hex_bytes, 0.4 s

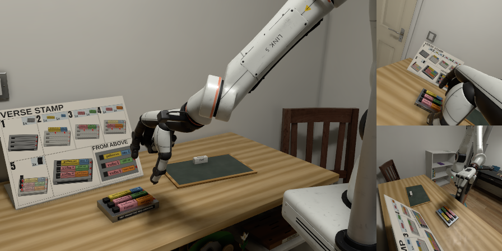R -104 363 846, -31 94 12, -56 -28 78, 56, tips 21 13 177, 21 120 179, 9 62 106, -14 57 93, -30 56 85. Camera 548, 1 29 96, 100 -2 0

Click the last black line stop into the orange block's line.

81A7557087FE7E27ED4DB8006ED7F67FF91D7E9800800800800800800800800800
